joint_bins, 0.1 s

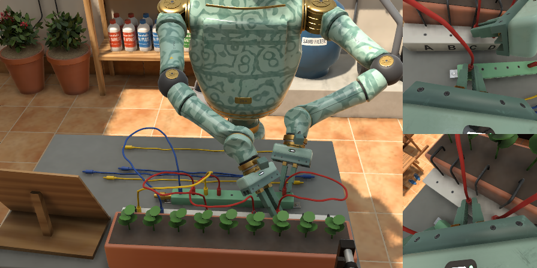R joints 76 -1 -92 50 73 -37 25, 643 101 68, 51 50 -70, 70 -71 0, 11. L joints 82 40 -110 109 35 -63 104, 540 133 61, 70 -19 -69, -26 -97 0, 11. Torso joints 366. Base. Camera 1610 26 993, -81 -10 -57, -10 99 -3

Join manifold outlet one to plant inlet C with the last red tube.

127 127 128 125 129 130 125 0 126 128 128 126 126 129 128 0 128 128 128 128
